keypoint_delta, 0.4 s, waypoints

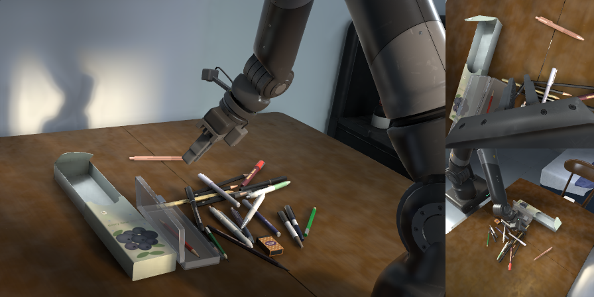R -1 469 1085, -53 84 13, 42 13 90, 20. Camera 1310, 5 38 92, 99 -12 0

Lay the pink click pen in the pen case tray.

R501510602498494453470490479
